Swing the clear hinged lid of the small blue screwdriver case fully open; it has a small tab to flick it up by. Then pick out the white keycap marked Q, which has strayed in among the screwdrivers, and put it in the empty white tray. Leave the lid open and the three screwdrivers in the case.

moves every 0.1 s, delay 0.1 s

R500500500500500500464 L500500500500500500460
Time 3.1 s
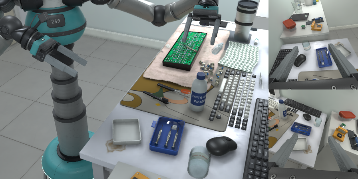C535 R458615447586546478484483403080e357632469 L550608476470543415407507536080e524618564

R503503500 L497504500501500499460
R508507501501501501500 L493511500502499498460
R518514502503502503500 L487523499505498496460
R528522503504502505500 L480535498508497493464
R534528503504503506500 L476543498509496491500
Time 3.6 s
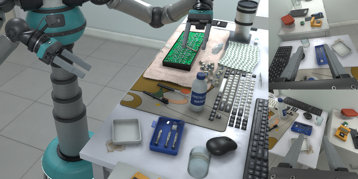C535 R466621447584550478483486402044e364634468 L544617476475552418407510534044e520623567

R535530503504504506500 L475546499509496491500
R535532504505504506500 L476548500510496491500
R535533504505504506500 L479549500511496491500
R534535503505503506500 L482550499510497491500
R532536503505503506500 L484551500510497491500
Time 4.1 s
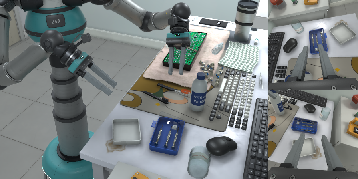C535 R485639449576562478478493403044e383638470 L532644476492569428407521530026e510630574

R530538504505504506500 L486550500510496491500
R528538504505504506500 L488549500510496491500
R527539503505503506500 L491541501508497493500
R525538503504503506500 L494528501505498495500
R520530503503503505500 L497515501503499497500
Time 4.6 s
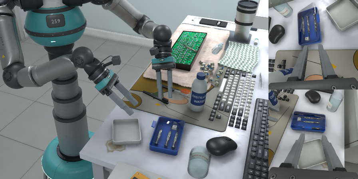C535 R500660451566572479472499404044e397639475 L526667476506579439409530529026e505634576

R513520502502502503500
R507510501502501501500
L500500500
R500500500500500500500
hold
hold
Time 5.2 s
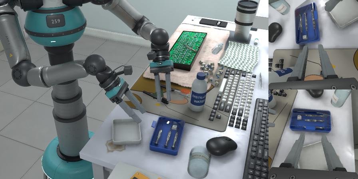C535 R504665451564574480470500405044e402638477 L526668476507580440409530529026e505634576

R502502500 L501502498
R506504500 L501506497500499501500
R513507500500499500500e509492496 L501509496
R520509500500498500500e513487492 L501510495501500502500
R519510500e514487493 L501507496
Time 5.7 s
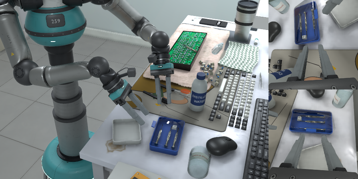C535 R509668451564574481471500404044e405635475 L526672475506580441408528529026e505635574

R514508500e511491496
R507503500e506495498 L500500500
R503501500
R501501500
hold
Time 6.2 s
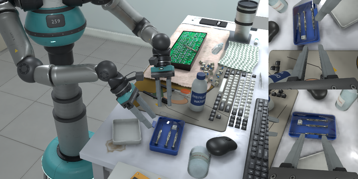C535 R514670451564574481472500404044e409632474 L526672474506581441408528529026e505635573

hold
R501504500
R504510499500499500500e503494496
R505510499e503493495
Re502496497
hold
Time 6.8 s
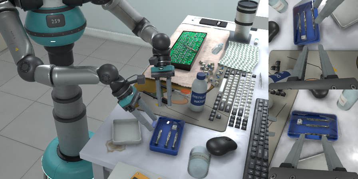C535 R515674450564574482473500404044e409631473 L526672474506581441408528529026e505635573

R500500500
R500500499500500500477
hold
R500500500
hold
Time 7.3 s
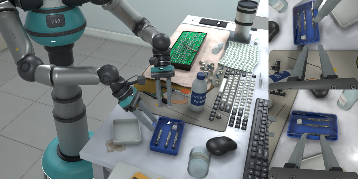C535 R515674450564574482473500404031e410630473 L526672474506581441408528529026e505635573

hold
hold
R501499500500500501509
R501497499
R502495499501500503509
R503493499501500503509e507488494
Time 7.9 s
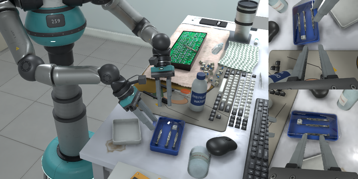C535 R515673450562576482473500404031e411629472 L526672474506581441408528529026e505635573

R504490499501500503509e508485492
R505488498501500502509e509486493
R508485498500499499509
R510483497498500496500
R512482497498500493509
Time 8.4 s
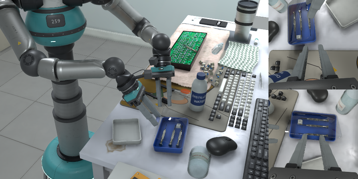C535 R519666449562577483473500404032e415623470 L526672474506581441408528529026e505635573

R514483497498500493500e502494497
R513485496498500494500e503492496
R511489497498500495509e503493497
R506494499499500496500
hold
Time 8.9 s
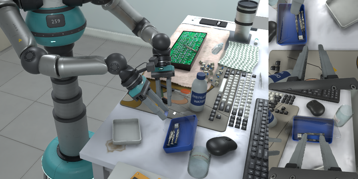C535 R525659448569569480473500404032e416620468 L526672474506581441408528529026e505635573

hold
R499502499501500502500
R498503499501500503500
R498505500502500505500
R497508501502500507500
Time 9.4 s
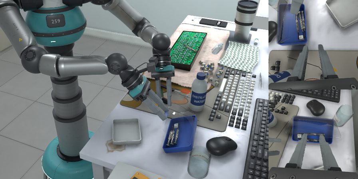C535 R524661447566573481473500404032e417619468 L526672474506581441408528529026e505635573

R496507502502500508500
R494506502503500509500
R493505502503500508500
R493503502502500507500
R493502502502500506500
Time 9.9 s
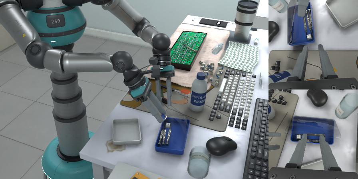C535 R521664448554582485473500404032e421615469 L526672474506581441408528529026e505635573

R494501502502500505500
R495501502501500503500
R496501501500500502500
hold
hold
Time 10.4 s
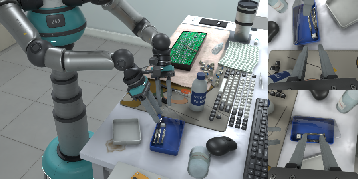C535 R518664449550586486473500404032e422614469 L526672474506581441408528529026e505635573

hold
R495500501500500500510 L497505500
R492502502500500499507 L494510501499499501500
R497513500499500496500 L491513501499499502500
R504526498498500492500 L491514498
R505534498497500490500 L492509488500500501500
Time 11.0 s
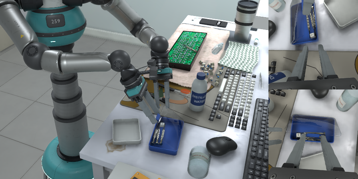C535 R517668450553583485473500404039e418619469 L524677474505580440408527528026e502637574

R502533499497499491500 L493501479
R500524500 L497495479
R499515500499500498500 L502491485
R500506501 L506487492
L509482494501500499500
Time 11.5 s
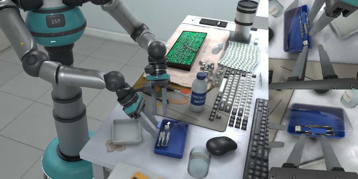C535 R518680449562576482474499404038e415625472 L522676466505580441407526528026e505639566

L518478493502499498500e515494486
R499503501501500501500 L525477492502499498500
L529481492503499497500
L530486492503499497500
L528492493503499497500
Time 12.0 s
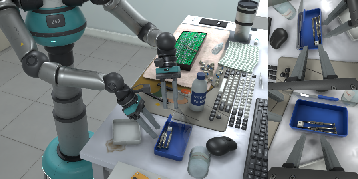C535 R518681449562577483474500404039e415626472 L534665462509582444408528527026e514634557

L524497494503499498500
L520501494502500498500
L517503495502500498500
L513503496
L509502497501499499500
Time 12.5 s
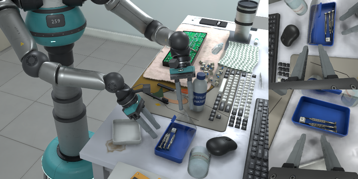C535 R518681449562577483474500404039e415626472 L545664459512585448409530528026e519630552

L505502499
hold
hold
hold
hold
R501500500e501495496
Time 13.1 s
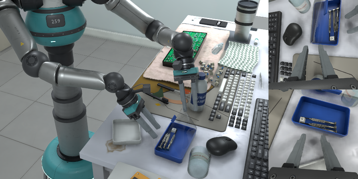C535 R518681449562577483474500404039e415626472 L547665458513585449409531527026e519630551

Re501490492
Re501488491
Re501487491
R501497499500501499500e501487491 L499500502
R503491497499503497500e500490492 L499501505
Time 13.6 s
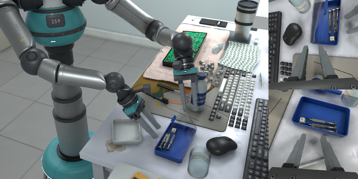C535 R518681449562577483473500404039e415619467 L547665458513585449409531527026e519630551

R507487495498506495500 L496503510499501501500
R513488490498510492500 L490506516497503502500
R517493488497511492500 L483508520496504503500e485508526
R516500489497509493500 L476510522496504503500e480510528
R511505492498506495500 L472511520496504504500e478510528
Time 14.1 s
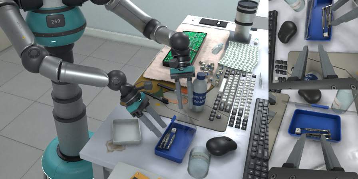C535 R524676444567568470460499409039e419620471 L542668466508583445409529530026e513633563

R504511496 L473511518496504504500
R500511499e503501504 L476509514496504503500
R498508502500499500500e499499499 L482507509497503502500
R494505504500498500500e493500494 L489504505498502502500
R490505508500495501500e486503489 L495502502
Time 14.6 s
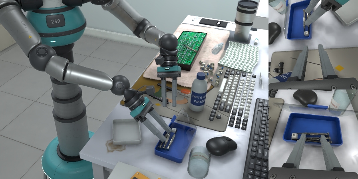C535 R526680443569565467457500410039e420620472 L529673474500579439410526534026e505636572

R486505511500494501500e482504487
R486506511500494501500
R490506508500495501500
R494506504
hold
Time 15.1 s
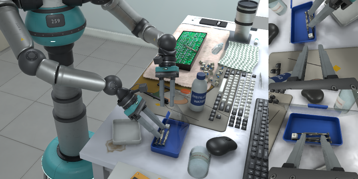C535 R521680448572564474466500406039e413621467 L529673474499579439410526534026e504636573

R497506500501500502500
hold
hold
L500501493
L499501485500501500500
